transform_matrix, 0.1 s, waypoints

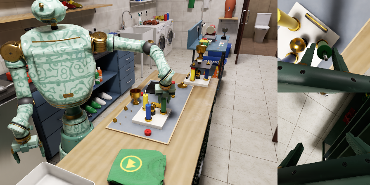R 374 -235 806, 0 0 -100, 0 100 0, 110. L 368 536 980, -28 10 -95, 31 95 0, 42. Base. Camera 1295 78 1581, -84 27 -46, 32 95 -3
right matrix: -1.000 0.000 -0.001 0.374 0.000 1.000 0.000 -0.235 0.001 0.000 -1.000 0.806; gripper: 0.110
left matrix: -0.907 0.311 -0.284 0.368 0.296 0.950 0.096 0.536 0.300 0.003 -0.954 0.980; gripper: 0.042
base: 0.000 0.000 0.000

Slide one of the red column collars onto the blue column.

right matrix: -1.000 0.000 0.000 0.374 0.000 1.000 0.001 -0.235 0.000 0.001 -1.000 0.807
left matrix: -0.905 0.318 -0.284 0.367 0.303 0.948 0.094 0.535 0.299 -0.001 -0.954 0.995
